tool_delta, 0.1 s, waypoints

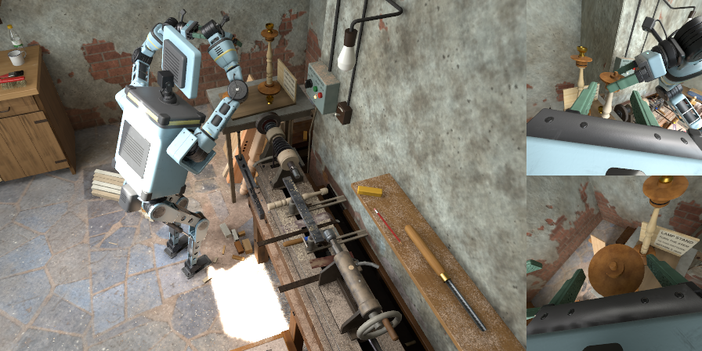R -176 1047 1936, 34 66 67, 89 -1 -45, 110. L -294 1025 1985, 95 3 -33, -33 2 -95, 60. Base. Camera 2450, 0 72 69, 100 1 0

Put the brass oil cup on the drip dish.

R502500474501500501501 L500500500 B500500500
